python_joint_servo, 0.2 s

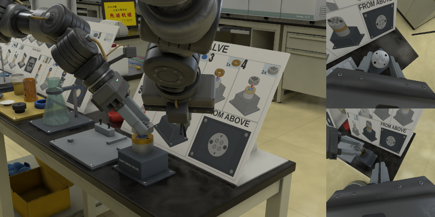R joints 81 52 -107 105 -22 -11 -96, 588 -214 177, 47 53 -71, 76 -65 0, 3. L joints 57 11 -77 87 -42 -48 -87, 596 -50 114, 54 -38 -75, -57 -82 0, 47. Torso joints 835. Base. Camera 194 -764 423, 51 80 -32, 84 -54 0
right.servo_j([1.410, 0.900, -1.868, 1.839, -0.381, -0.187, -1.683])
right.gripper.move(0.003)
left.servo_j([0.989, 0.199, -1.349, 1.511, -0.727, -0.840, -1.527])
left.gripper.move(0.047)
torso.move(0.835)
base.move(0.000, 0.000, 0.000)

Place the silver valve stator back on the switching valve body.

right.gripper.move(0.000)
left.servo_j([0.986, 0.199, -1.355, 1.509, -0.716, -0.840, -1.533])
left.gripper.move(0.030)
